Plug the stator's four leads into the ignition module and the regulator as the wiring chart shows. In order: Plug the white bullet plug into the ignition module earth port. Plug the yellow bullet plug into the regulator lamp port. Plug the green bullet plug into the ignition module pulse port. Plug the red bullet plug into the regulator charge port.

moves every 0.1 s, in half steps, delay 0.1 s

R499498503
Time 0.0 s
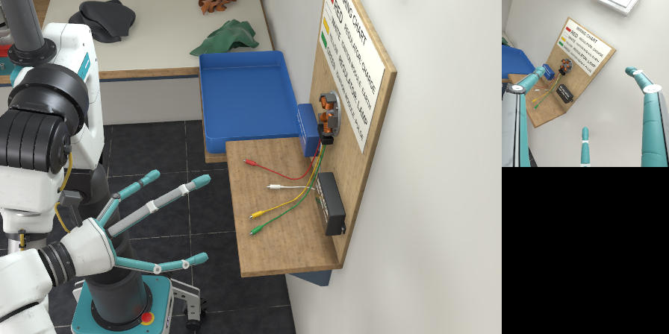C546 R478665386577513562564491423175t500404700i583548700m417548700e398739364

R498498504t500506500i495497500m505497500
R495498503t500512500i490494500m510494500
R494498501t500511500i490494500m510494500
Rt500511500i491495500m509495500
R497498502t500511500i490495500m510495500
Rt500511500i491495500m509495500
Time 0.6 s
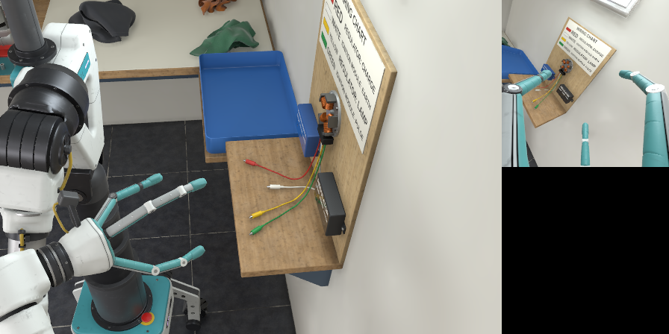C546 R477665386577513563564491423150t500419700i571541700m429541700e398739364

Rt500511500i491495500m509495500
Rt500511500i491494500m509494500
Rt500511500i491494500m509494500
Rt500511500i490494500m510494500
R498496505t500511500i490495500m510495500
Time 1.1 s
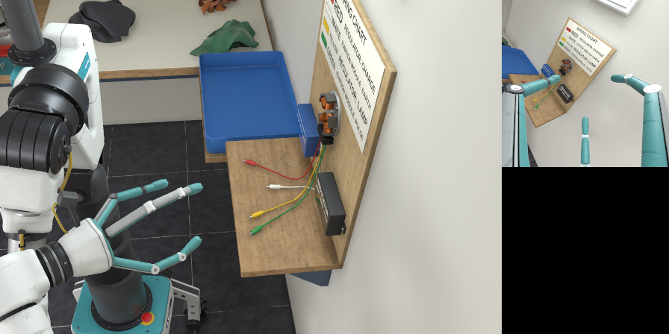C546 R477665386577513563564491423113t500438700i555531700m445531700e398739364

Rt500511500i490495500m510495500
Rt500501500i499499500m501499500
Rt500507499i490494499m510494499
Rt500503500i498498500m502498500
Rt500501500
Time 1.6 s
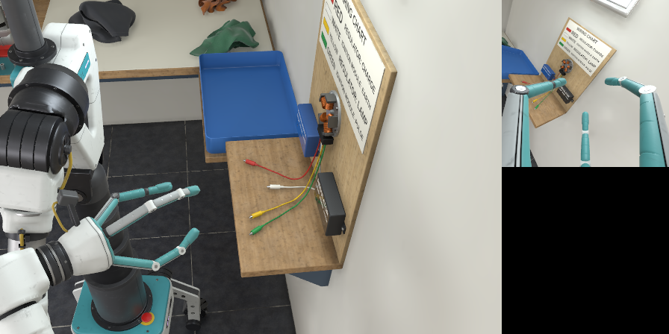C546 R477665387577513563564491423080t500453699i540523699m460523699e398739364

Rt500500501i500501500m500501500
Rt500501500i499500500m501500500 B500501500
B497505500
B492513500
B486523500
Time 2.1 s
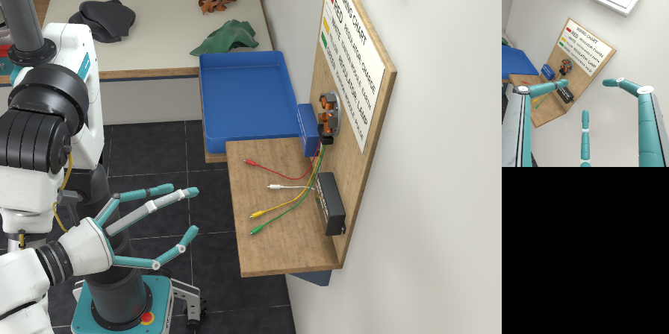C546 R477665387577513563564491423080t500454700i540523700m460523700e397739365

B481532500
B477540500
R498494513 B473546500
B469551500
B466555500
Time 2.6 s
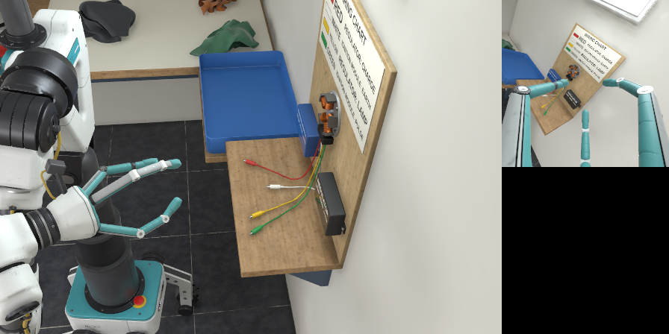C546 R467665405577513563564491424080t500454700i540523700m460523700e388739382

B464558500
B463560500
B463560500
B464559500
B466556500
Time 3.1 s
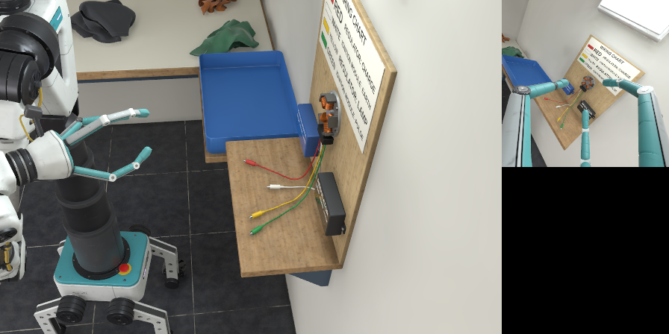C546 R449665436577513563564491424080t500454700i540523700m460523700e370739413

B469552500
B472547500
B475540500
B480533500
B485524500
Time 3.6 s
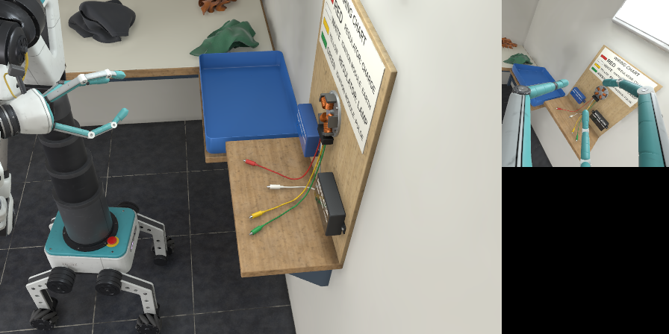C546 R434665463577513563564491423080t500454700i540523700m460523700e355739440

B491516500
hold
hold
hold
hold
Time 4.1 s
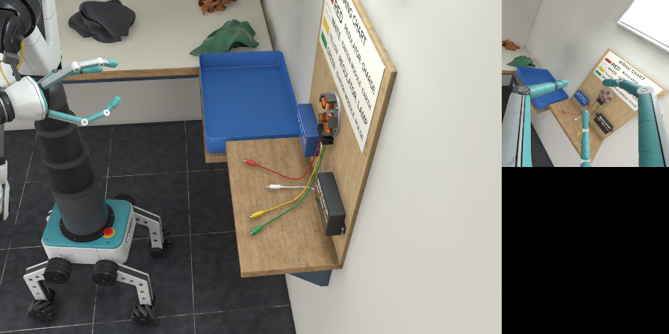C546 R430665470577513562564491423080t500454700i540523700m460523700e351739447

hold
hold
hold
hold
hold
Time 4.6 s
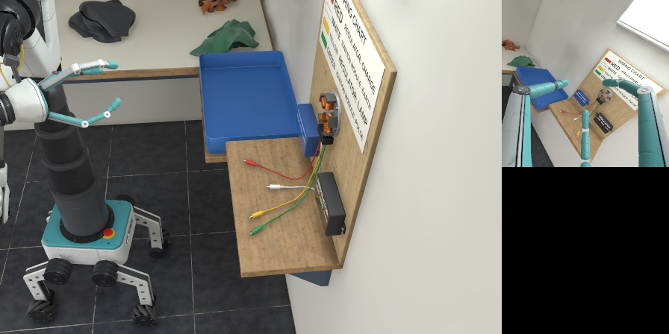C546 R430665470577513563564491423080t500454700i540523700m460523700e351739447

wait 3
R502494503503500501500
R507490508505500502500
R513484511511498503500e493494492
R518480515517498506500e487492489
R524474518523498508500e482488485
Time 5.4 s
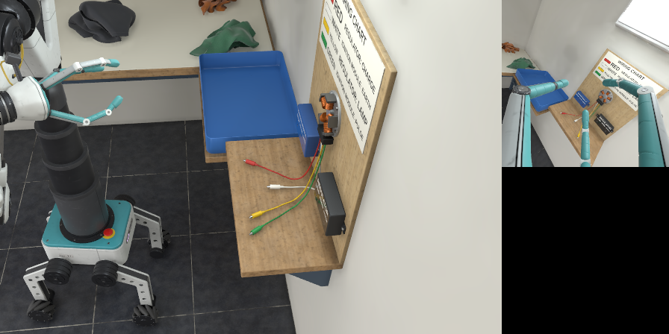C546 R431664471577512563564494423080t500454700i540523700m460523700e351738446

R529468523529498511500e483486482
R536464528536496512500e482482480
R543462531544496517500e480480477
R548462532549496521500e479478475
R554462534555494524500e478474473
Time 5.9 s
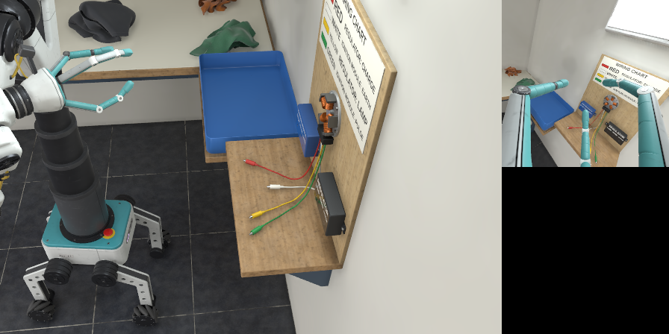C546 R438657475574503567566516426080t500454700i540523700m460523700e348734441

R559466535560494528500e477472472
R565472537567494533500e474470471
R568480535570496538500e475466468
R573490532576496544500e475464468
R578504527580498549500e475460468
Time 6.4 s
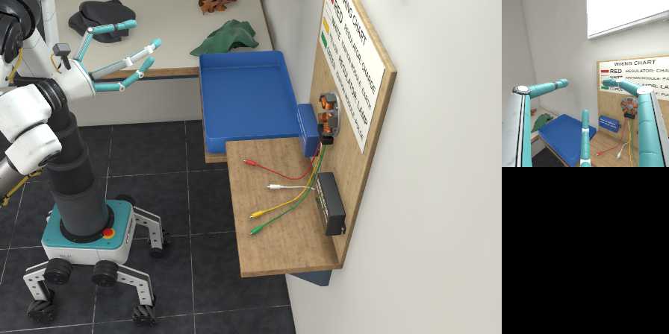C546 R451650482572489568560560447080t500454700i540523700m460523700e343727434

R582520523585500553500e475458468
R583540517588504558500e477456467
R584560510588508563500e479454466
R582580502591512563500e482454469
R577578486596514560500
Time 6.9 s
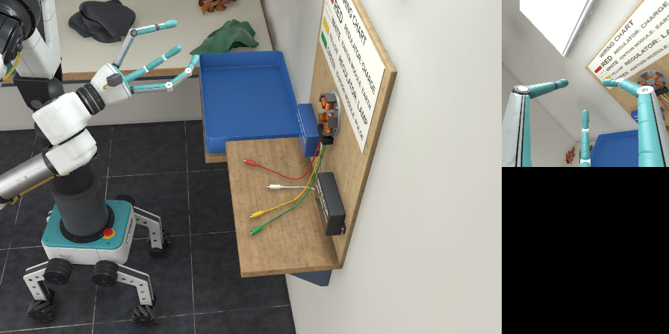C546 R469654485579478558528596498080t500454700i540523700m460523700e339717425

R575546462606518548500
R577504433616524538500
R582488417621528530500e560540517
R585502415622528532500e573548523
R585534427617526537500e580552531
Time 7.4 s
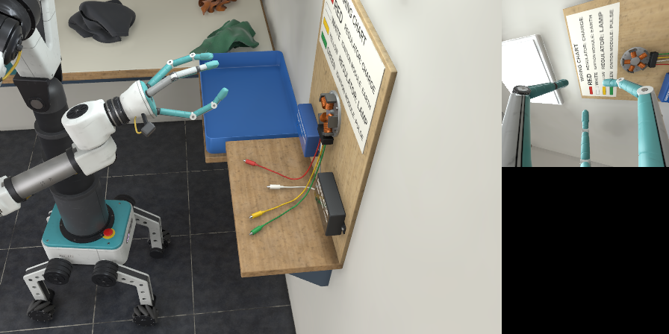C546 R487662473592472527502573569080t500454700i540523700m460523700e344715422

R582566449609522542500e583544529
R576592475600520547500e586536525
R566610504591518552500e586528522
R557616527582514555500
R546612545568508556500
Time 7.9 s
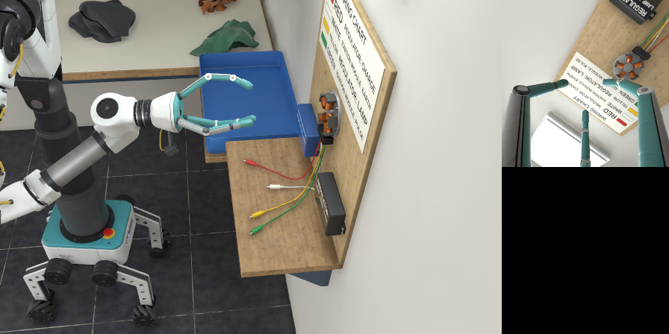C546 R505678460600493495505501600080t500454700i540523700m460523700e362725428

R534612547553506557500e578506516
R518620540539504561500e563504515
R502626531527502563500e549504514
R488624527521498562500e536502512
R477614529515496558500e528502509
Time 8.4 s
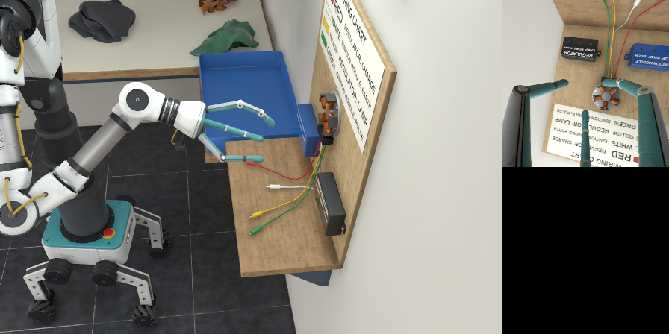C546 R512707468593536495518467593080t500454700i540523700m460523700e378728433

R471598530511494551500e526500509
R468584532508494546500e523500508
R468568532507494540500e520500507
R468554529505494534500e516500505
R473538525505494525500e511500503
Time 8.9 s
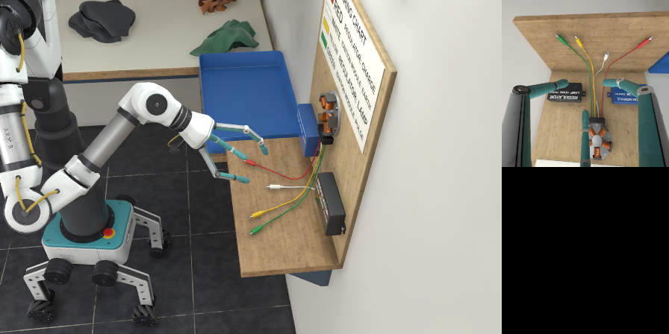C546 R505730475574567503527466590080t500454700i540523700m460523700e384729436

R478526517504494519500e507500501
R486514512502496512500
R492506507
hold
hold
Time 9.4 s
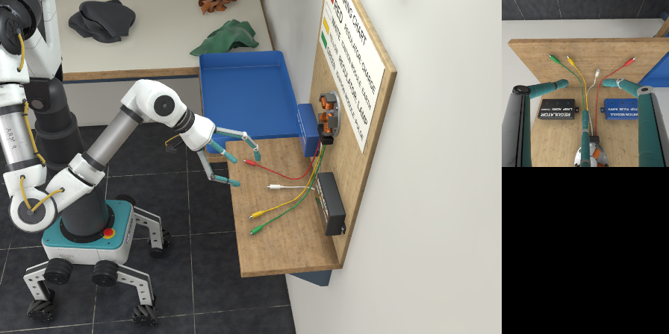C546 R501737478564577507529468590080t500454700i540523700m460523700e386729437

hold
R497496506496498514500t500503500i498498500m502498500
R498500513492496527500t500508500i493496500m507496500
R519514526490494543500t500512500i490494500m510494500
R545534543490492552500t500512500i489494500m511494500
R569546553491492553500t500512500i489494500m511494500e649446551
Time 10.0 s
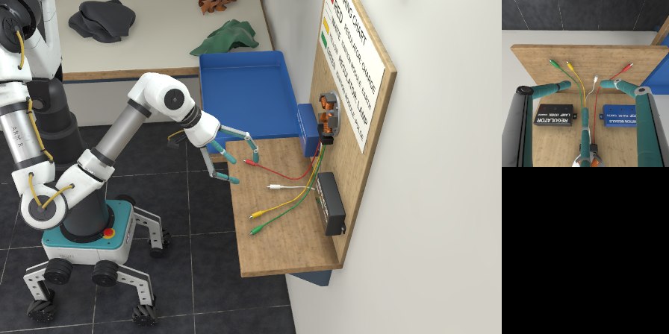C546 R501739480554584506531474592064t500462700i534519700m466519700e395726437

R583550557491492549500t500512500i489494500m511494500e644430547
R589550551491494544500t500506500i490494500m510494500e633422549
R589550544491494542500t500506498i492495498m508495498
R583544538493494536500t500503500i498499500m502499500
R572538530494494531500t500503499i496498499m504498499
